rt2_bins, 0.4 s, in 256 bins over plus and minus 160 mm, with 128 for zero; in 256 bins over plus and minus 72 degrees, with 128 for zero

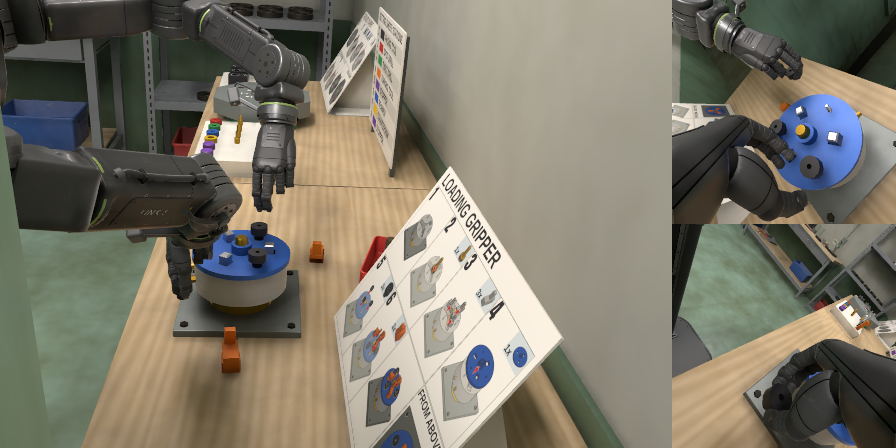R 420 -121 970, 0 0 -100, -29 96 0, 21, tips 13 23 104, 20 56 105, 5 56 105, -8 35 47, -18 35 43. L 530 60 1025, 5 15 -99, 14 98 15, 32, tips 13 -17 104, 20 -62 106, 6 -62 105, -8 -33 56, -18 -33 50. Base. Camera 538 -916 1447, 10 90 -43, 99 -7 7

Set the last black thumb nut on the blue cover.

0 139 193 155 128 129 142 237 128 128 128 128 128 128 128 128 128 128 128 128 128 128 128 150 151 107 123 127 177 153 128 128 128 128 129 127 128 128 128 128 128 128 128 128 128 128 128 128
